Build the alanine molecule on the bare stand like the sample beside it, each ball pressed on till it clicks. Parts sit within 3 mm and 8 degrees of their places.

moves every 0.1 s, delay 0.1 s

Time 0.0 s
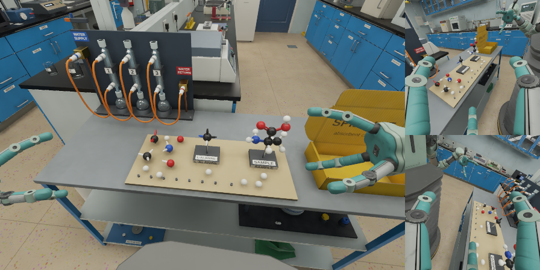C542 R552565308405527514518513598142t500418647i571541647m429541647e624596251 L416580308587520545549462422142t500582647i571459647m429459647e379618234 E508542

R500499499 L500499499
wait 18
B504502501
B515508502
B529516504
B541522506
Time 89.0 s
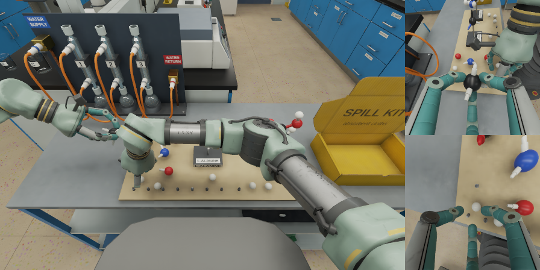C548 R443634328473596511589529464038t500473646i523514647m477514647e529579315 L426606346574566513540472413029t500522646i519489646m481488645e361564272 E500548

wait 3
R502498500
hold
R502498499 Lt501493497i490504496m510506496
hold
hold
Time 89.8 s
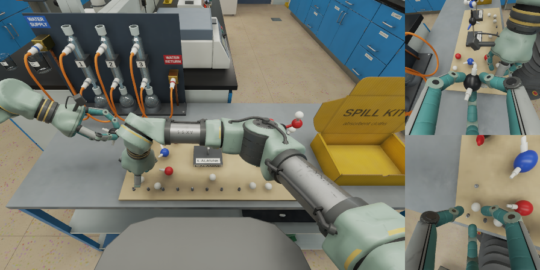C548 R443634328473596511589529464038t500473646i523514647m477514647e530579315 L426606346574566513540472413029t500522646i519489646m481488645e361564272 E500548

hold
R501503500i499499500m501500500
R501508500t500504499i494496498m505497498e499502499 Lt501493497i489505495m511507495
R501515501t500502500i499499500m502499500e498504498
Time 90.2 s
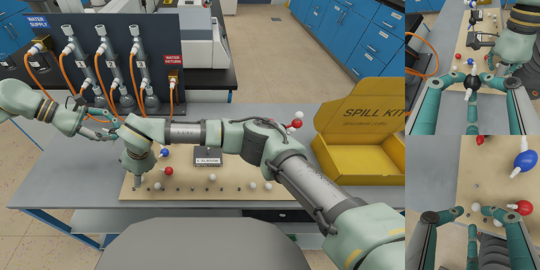C548 R444635328473596511589529464037t500473646i523513647m477513647e530579315 L426606346574566513540472413029t500522645i519488646m480488646e361564272 E500548

R500520501t500505499i494496498m506496498e497506497 Lt501492497m512507494
R499521501t500500501i502501501m499500501e496509495 Lt501492496i489506495
R498521500m498501501 Lt501491496i488506495m513507494
R498516500i503502501 Lt501491496
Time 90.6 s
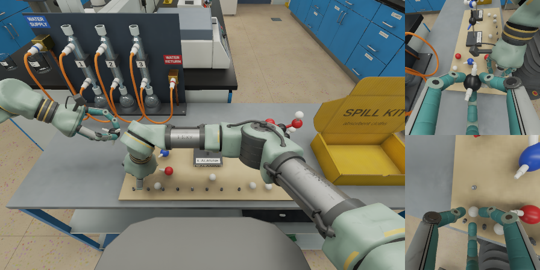C548 R443641329473596511589529464029t500476646i519511646m481511646e529581314 L426606346574566513540472413029t500522645i519489646m481489645e361564272 E500548

R499511499t500499500 Lt501491497m513508494
R500505499 Lt501491496i487506494
Lt501490496m514508493
R501500499 Lt501490496i487507494
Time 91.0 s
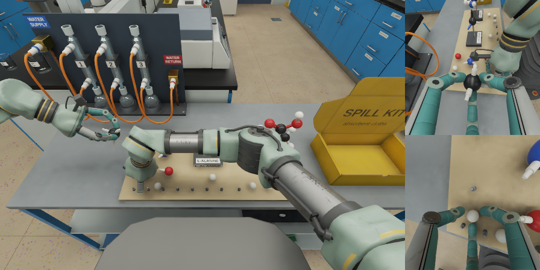C548 R443645329473596511589529464033t500475647i521512647m479512647e528584313 L426606346574566513540472413028t500522645i519489646m481489645e361564272 E500548

Rt500505500i496498500m504498500 Lt501490496m515508493
Lt501490496i486507494
Rt500505500i495498500m505498500 Lt501489495i486507493m515509492
Rt500505500i495497500m505498500 Lt501489495i485507493
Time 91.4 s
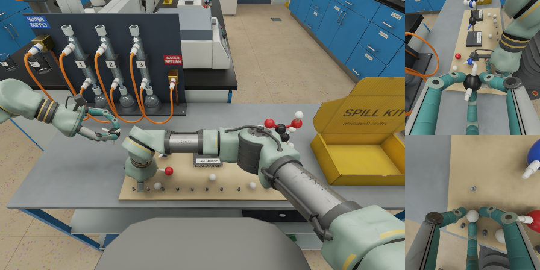C548 R443645329473596511589529464027t500479647i519511647m481511647e528584313 L426606347574566513540472413028t500522645i519489646m481488645e361564272 E500548

Rt500505500i495497500m505498500
Rt500505500i495497500m505497500
Rt500502499i496498499m503498499
Rt500507496i490494494m510494494
Rt500513493i483491490m516491490
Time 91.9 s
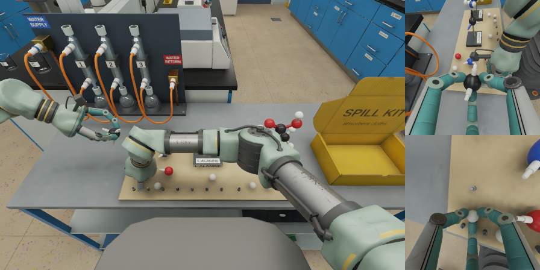C548 R442645329473596511589529464020t500483647i516509648m484509648e528584313 L426606347574566513540472413028t500522645i519489646m481488645e361564272 E500548

Rt500514492i482490489m518490489
Rt500514493m517491490
hold
Rt500513494
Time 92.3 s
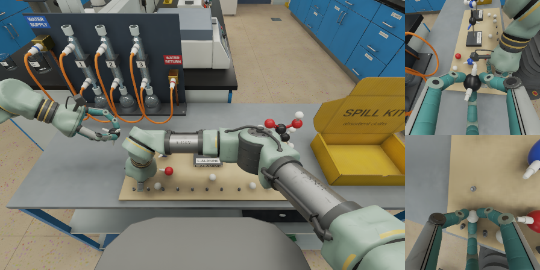C548 R443646329473596511589529464017t500484646i515508646m485508646e528584313 L427606346574566513540472413028t500522645i519489646m481488645e361564272 E500548

hold
hold
R502495499
R503491499500500501500
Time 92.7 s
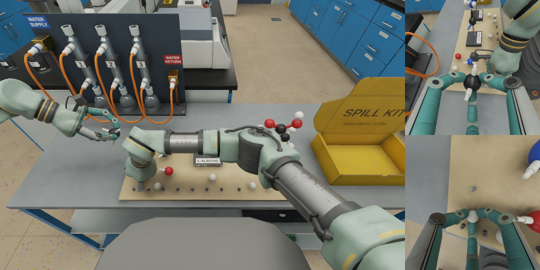C548 R443646329473596511589529464017t500484646i515508646m485508646e528584313 L426606346574566513540472413028t500522645i519489646m481488645e361564272 E500548

R506483498500498502500
R511476498501496503500 L502498498
R523470499502490506500 L509499497
R536467500504484509500 L519501495
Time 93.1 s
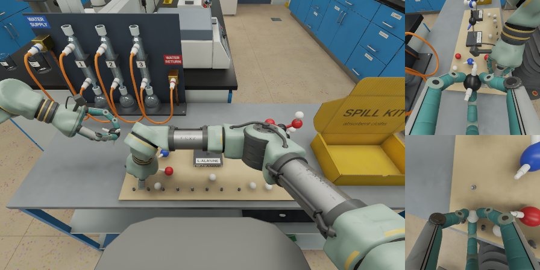C548 R445640329471595511589531467017t500484646i515508646m485508646e531582314 L427606346574566513540472413028t500522645i519489646m481488645e361564272 E500548

R549465500506477513500 L535504492
R558464501508472517500 L550506489
R563464501511470519500 L561508487
R564465501512470520500 L566508485
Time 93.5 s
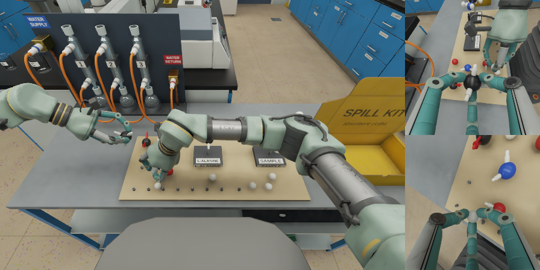C548 R460629329454589508588546493017t500484646i515508646m485508646e553580317 L438608344574566513540472413028t500522645i519489646m481488645e362566273 E500548

R563465500514471520500 L567509485
R563465501516472520500 L568508484
R563465501517474521500 L568509484
R563466501519475521500 L568508484
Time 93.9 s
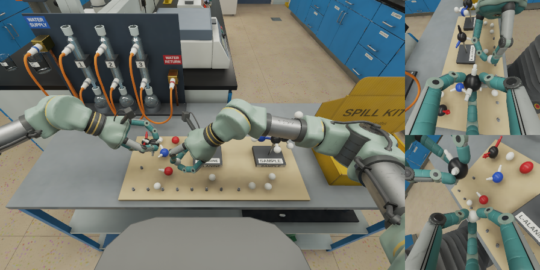C548 R480617329433574503572563530017t500484646i515508646m485508646e583579310 L460611339574566513541472413028t500522645i519489646m481488645e366571280 E500548

R560467502519477521500 L566508485
R555471502520479520500 L562508486499500500500
R541479502517483517500 L550506488
R525489502513487513500 L536504491
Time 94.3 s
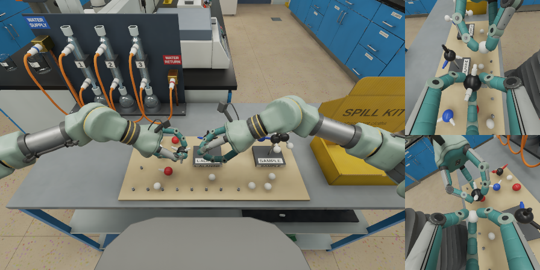C548 R499606330418557498544567560017t500484646i515508646m485508646e606579297 L481615335574566513540472413028t500522645i519489646m481488645e376577290 E500548

R508498501508492508500 L519501495t501490496
R497504501
R494504500
hold
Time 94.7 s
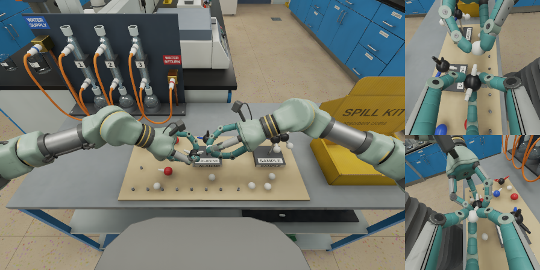C548 R502605331413549495532564570017t500484646i515508646m485508646e610581291 L488616333574566512541471413028t500522645i519489646m481489645e382580295 E500548

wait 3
L500499499
R499499499
R498499499 L499500499
Rm517492491 Lt501489496i484507493
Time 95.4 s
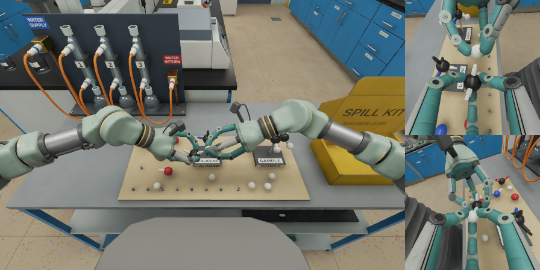C548 R502606331413549495532564570017t500484646i515508646m485508646e609582292 L488616333574566512541471413028t500522645i519489646m481489645e382580295 E500548

Lt501489496
Lt501489495
hold
hold
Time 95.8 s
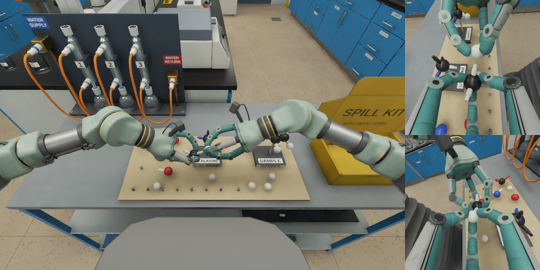C548 R502606331413549495532564570017t500484646i515508646m485508646e609582292 L488616333574566512541471413028t500522645i518489646m481489645e382580295 E500548

R499499499 Lt501490495
R497500499499499499500 Lt501490495
R495502500 Lt501490495
R494503500499499499500 Lt501489496
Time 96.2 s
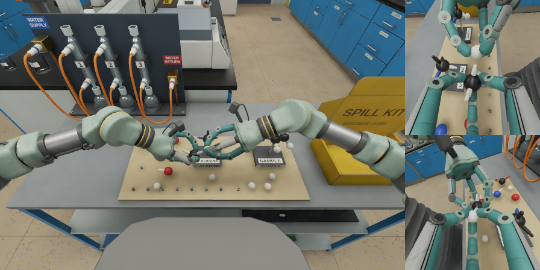C548 R501606331413550494532564569017t500484646i515508646m485508646e609582292 L488616333574566512541471413028t500522645i518489646m481489645e382580295 E500548

R494504500
R495504500
R495504500
R494504500
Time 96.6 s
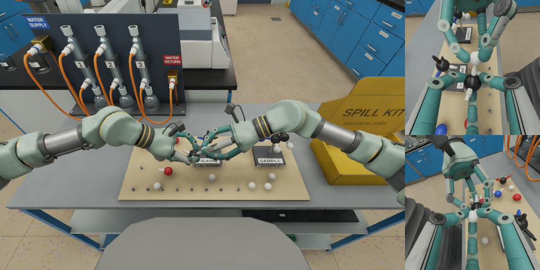C548 R499608332414550494532565569017t500484646i515508646m485508646e607583294 L488616333574566512541471413028t500522646i518489646m481489645e382580295 E500548

R494504499
R494503499
R495503499
R500498499
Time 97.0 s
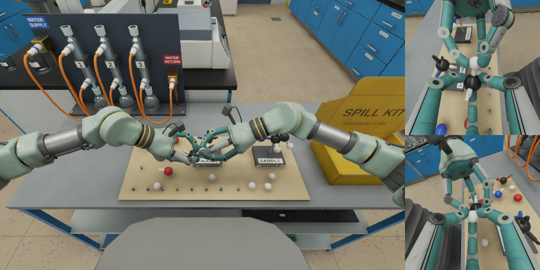C548 R497609332414550494532565569017t500484646i515508646m485508646e605584294 L488616333574567512541471413028t500521645i518488646m480488645e382580295 E500548

Lt501490495i486509492
hold
hold
hold
L500499499
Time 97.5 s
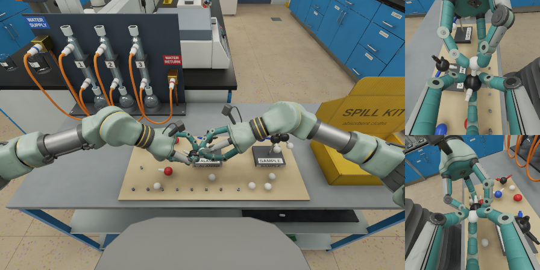C548 R498609332414550494532565569017t500484646i515508646m485508646e606584294 L488616333574566512541471413028t500522645i518488645m480489645e382580295 E500548

Lt501488495i484510492m519509491
Lt501477488i472517481m531516480
Lt501469480i462522468m539522467
Lt501469480i462522467m539522467
Lt501469480
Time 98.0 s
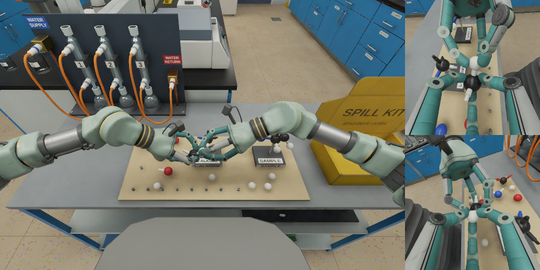C548 R498609332414550494532565569017t500484646i515508646m485508646e606584294 L488616333574566512541471413026t500520645i518489645m481489645e382580295 E500548

Rt500512494i481491489 Lt501470481
Lt501470481
Lt501470481
hold
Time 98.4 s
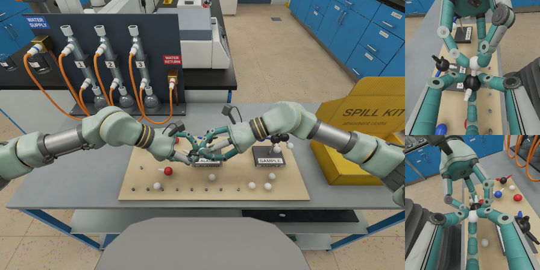C548 R498609332414550494532565569017t500484646i515508646m485508646e606584294 L488616333574566512541471413026t500520644i518489645m482488645e382580295 E500548

R499500499t500518491i475487483m523488485
R498501499t500526484i466481472m532482474
R496503499i466481471m533482473
R495504500m533483474
R493505500t500526483m532484475
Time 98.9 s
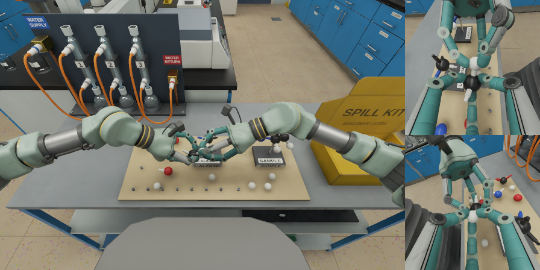C548 R497610332414550494532565569015t500485646i515508646m486507645e605584294 L488616333573567512541471413026t500520644i518488645m481488645e382580295 E500548

R492506500i466482472
R491507500
R491508500 Lt501471482i462524467m539523466
R492507500
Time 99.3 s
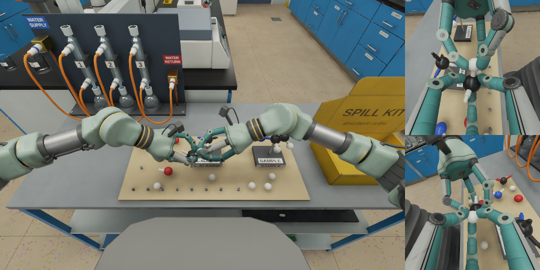C548 R496611332414550494532565569016t500485645i514508646m486507645e604585295 L487617333573567512541471414026t500519644i517487645m480487645e381580294 E500548

Lt501473482m540523465
Lt500472482i464525467m540524467
R495505498i467481474m532483475
hold
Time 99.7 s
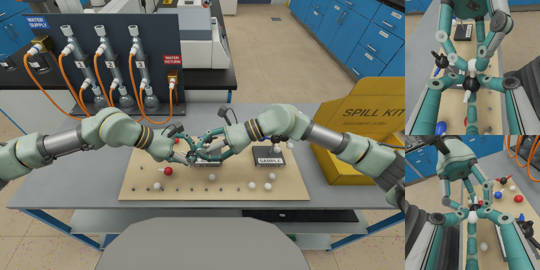C548 R495611333413550494532565569016t500484645i514508645m486507645e603585295 L487618333573567513541471414026t500518644i516486645m480487645e381580294 E500548

hold
R498502498
R500500497
R503497496
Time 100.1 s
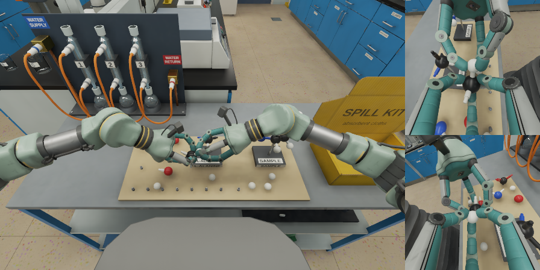C548 R495611333413550494532565569016t500484645i515507645m486506645e603585295 L487618333573567512541471414026t500518644i516486645m480487645e381580294 E500548

R505495496
R506494496
R506493497
Lt500471480
